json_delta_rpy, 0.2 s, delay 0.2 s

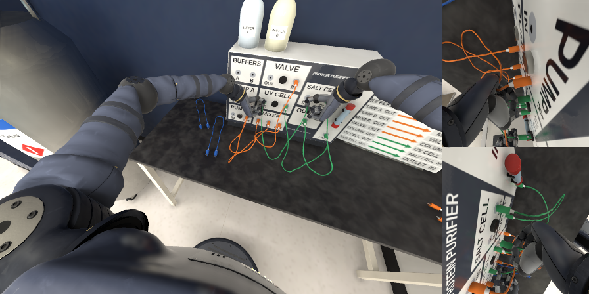R 693 -109 257, 41 78 -48, -5 -50 -86, 0, tips 17 37 106, 19 53 108, 7 45 62, -10 42 56, -22 42 51. L 716 38 207, 49 -87 -8, 17 1 98, 0, tips 13 -39 104, 19 -52 108, 7 -45 64, -10 -43 57, -21 -41 52. Base. Head 21 52. Camera 115 26 616, 58 22 -78, 36 -93 0

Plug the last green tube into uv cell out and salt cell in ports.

{"left": {"position": {"x": -11.0, "y": -1.3, "z": -1.2}}, "base": {"forward": 0.5, "left": 0.0, "turn_left": 0.0}}
